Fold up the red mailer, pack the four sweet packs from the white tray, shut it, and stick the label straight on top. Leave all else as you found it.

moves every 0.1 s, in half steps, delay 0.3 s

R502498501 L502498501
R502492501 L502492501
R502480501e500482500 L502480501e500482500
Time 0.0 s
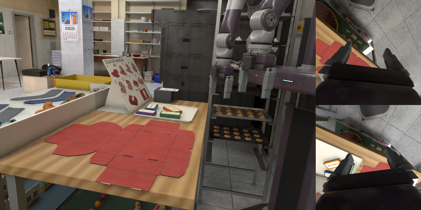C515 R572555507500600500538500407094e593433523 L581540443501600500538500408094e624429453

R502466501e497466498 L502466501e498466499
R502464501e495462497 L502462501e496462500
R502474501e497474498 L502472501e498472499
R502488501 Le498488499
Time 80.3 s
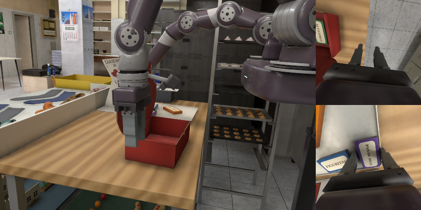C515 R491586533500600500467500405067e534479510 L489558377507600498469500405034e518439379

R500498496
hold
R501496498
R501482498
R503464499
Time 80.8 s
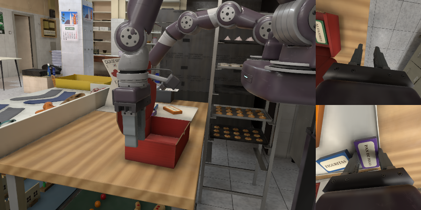C515 R491586533500600500468500405054e534479510 L489558377507600498469500405034e518439379

R508442495
R514428488
R535442460
R560464435
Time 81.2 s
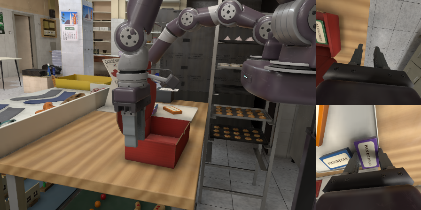C515 R491581533500600500468500405054e534476510 L489558377507600498469500405034e518439379

R571474424
R572476422498500499500
R572478422
R572478422
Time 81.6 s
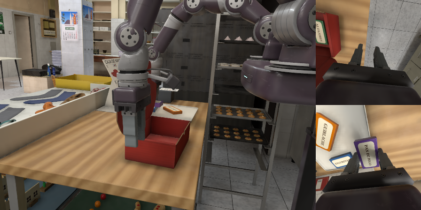C515 R500570523499600501468501405054e538460505 L489558377507600498469500405034e518439379

R573476425
R569478423
R546482416
R519488409
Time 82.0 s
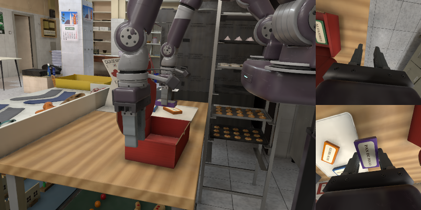C515 R515566506499600501468501405054e544447496 L489558377507600498469500405034e518439379

R495494404
R478498401
R470498398
R468498397
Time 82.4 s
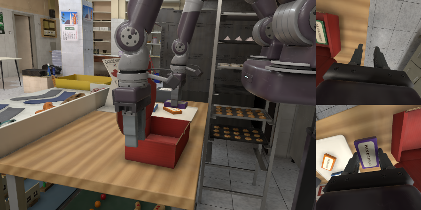C515 R523562487500600501468501405054e548440484 L489558377507600498469500405034e518439379

R470498398
R470498398
R467498399
R469500400
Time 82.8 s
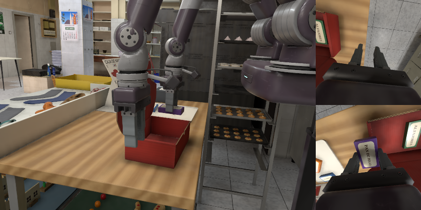C515 R516562465501600501468502405054e545442469 L489558377507600498469500405034e518439379

R470500403
R471500408
R475504420
R482508436
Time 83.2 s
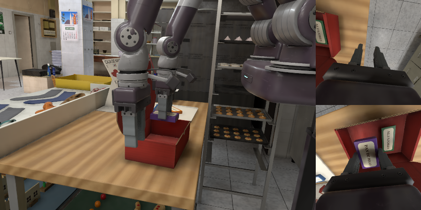C515 R508563443501600501468502405054e543446456 L489559377507600498469500405034e518439379

R489506463498500503500
hold
hold
hold
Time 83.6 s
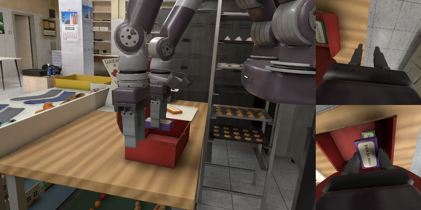C515 R503564427501600501468501405054e542452446 L489559377507600498469500405034e518439379

hold
hold
R502520501
R503546502
R503560502
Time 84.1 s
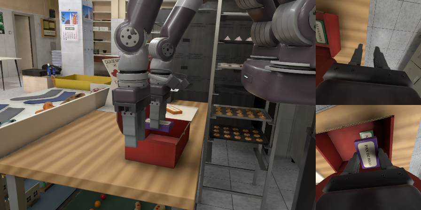C515 R503564427500600500468500405054e542452445 L489558377507600498469500405034e518439379

R503562502
R503546502
R502524501
R503514502
